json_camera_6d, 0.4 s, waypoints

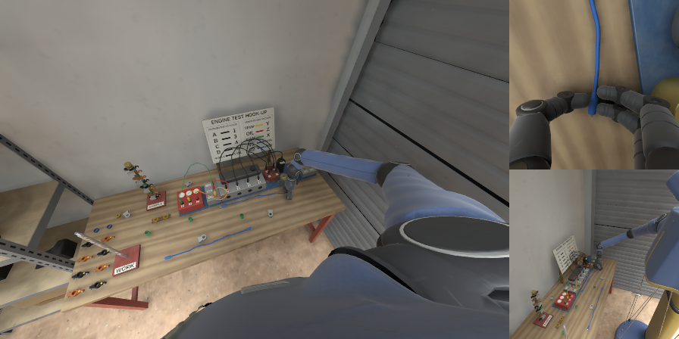R 231 172 1198, 0 65 76, 2 -76 65, 9, tips 0 -17 158, 15 14 160, -15 14 160. Base. Camera 1011, 0 -66 -75
{"arm": {"position": [0.231, 0.172, 1.198], "rotation": [-1.000, -0.012, 0.013, 0.018, -0.756, 0.654], "gripper": 0.009, "thumb": [0.000, -0.017, 0.158], "index": [0.015, 0.014, 0.160], "middle": [-0.015, 0.014, 0.160]}, "base": [0.000, 0.000, 0.000]}

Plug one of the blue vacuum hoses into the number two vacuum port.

{"arm": {"position": [0.231, 0.172, 1.199], "rotation": [-1.000, -0.011, 0.013, 0.016, -0.757, 0.653], "gripper": 0.009, "thumb": [0.000, -0.020, 0.158], "index": [0.015, 0.006, 0.160], "middle": [-0.015, 0.016, 0.160]}, "base": [0.000, 0.000, 0.000]}
